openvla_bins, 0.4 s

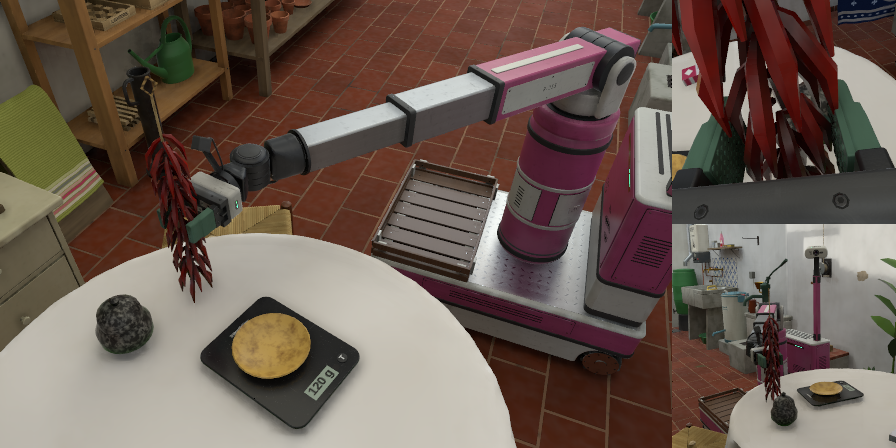R -258 -1 892, -54 57 -62, -84 -36 39, 55. Camera 1533, 1 -74 -67

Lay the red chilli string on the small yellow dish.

128 119 119 128 127 129 120
